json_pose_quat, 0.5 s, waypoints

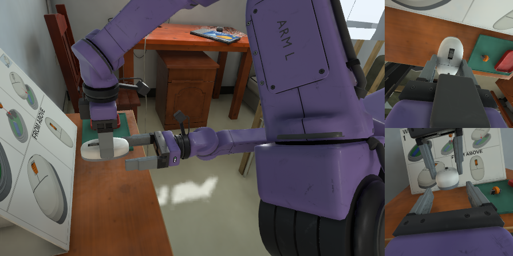R 492 252 835, 32 95 0, 95 -32 0, 80. L 507 299 870, 0 0 -100, 95 -31 0, 57. Base. Camera 45 455 1235, 62 -57 -54, -61 -79 12
{"right": {"position": [0.492, 0.252, 0.835], "rotation": [0.411, -0.575, -0.413, -0.574], "gripper": 0.080}, "left": {"position": [0.507, 0.299, 0.870], "rotation": [0.001, -0.810, -0.586, -0.001], "gripper": 0.057}, "base": [0.000, 0.000, 0.000]}

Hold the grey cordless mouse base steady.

{"right": {"position": [0.507, 0.298, 0.836]}, "left": {"position": [0.507, 0.298, 0.870], "rotation": [0.001, -0.810, -0.587, -0.002], "gripper": 0.047}}
